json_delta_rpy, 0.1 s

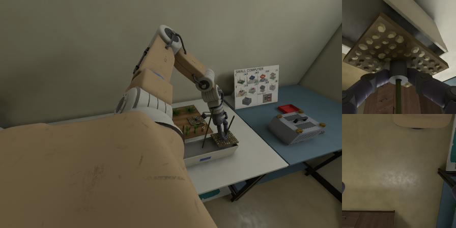R 367 -181 307, 0 0 -100, 0 100 0, 126, tips 0 -74 146, 0 74 147. L 394 411 131, 35 -35 -87, 70 71 0, 15, tips 0 16 145, 0 -16 146. Base. Head 77 40. Camera 39 85 615, 17 74 -65, 97 -23 0

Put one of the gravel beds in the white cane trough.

{"left": {"position": {"x": 0.2, "y": 0.0, "z": -3.4}, "grip": 0.00}}
